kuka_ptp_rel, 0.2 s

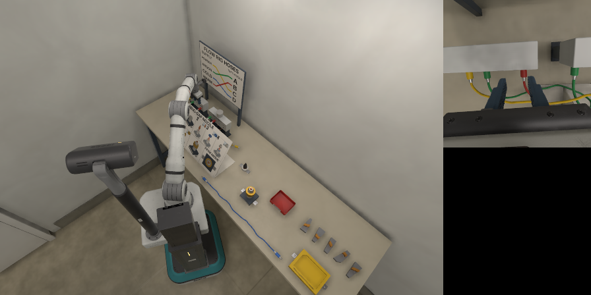R joints 18 48 63 -5 60 -135, 738 -244 1028, 14 -12 -98, -88 -48 -7, 35. Torso joints 527. Base. Camera -489 -99 2195, 55 -15 -82, -25 -97 1

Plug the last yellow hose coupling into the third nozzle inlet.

PTP_REL {A1 3.75, A2 -6.69, A3 11.15, A4 1.31, A5 -4.73, A6 -4.91}
